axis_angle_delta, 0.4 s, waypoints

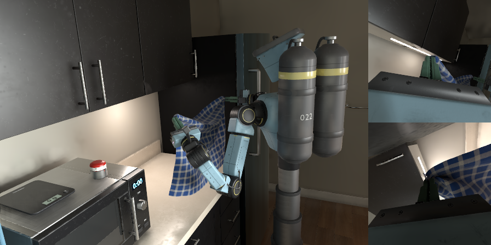R 382 145 1356, 66 75 2, -6 9 -99, 3. L -2 566 1374, 85 14 50, 10 -99 10, 2. Camera -1141 861 1678, 93 -27 -26, -30 -95 -7

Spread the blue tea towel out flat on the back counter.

right position: 0.1 -0.3 0.8; rotation: 0.72 -0.48 -0.50 2.0; gripper: 0.2
left position: -0.4 0.2 -0.1; rotation: -0.31 0.18 0.93 1.2; gripper: 0.3
